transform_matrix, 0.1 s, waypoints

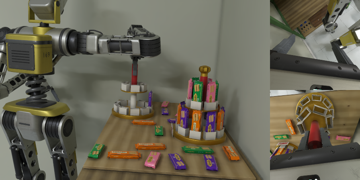R 267 -374 1078, 0 0 -100, 91 41 0, 29. L 211 112 862, -5 -62 -78, -82 47 -32, 110. Base. Camera -1111 -849 1292, 93 32 -20, 33 -94 4
right matrix: -0.409 0.912 -0.001 0.267 0.912 0.409 -0.002 -0.374 -0.001 -0.001 -1.000 1.078; gripper: 0.029
left matrix: -0.567 -0.822 -0.047 0.211 -0.626 0.468 -0.623 0.112 0.535 -0.324 -0.781 0.862; gripper: 0.110
base: 0.000 0.000 0.000

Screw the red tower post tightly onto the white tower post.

right matrix: 0.091 0.996 -0.001 0.268 0.996 -0.091 -0.001 -0.374 -0.002 -0.001 -1.000 1.077; gripper: 0.024
left matrix: -0.567 -0.822 -0.048 0.211 -0.626 0.468 -0.623 0.112 0.535 -0.324 -0.781 0.862
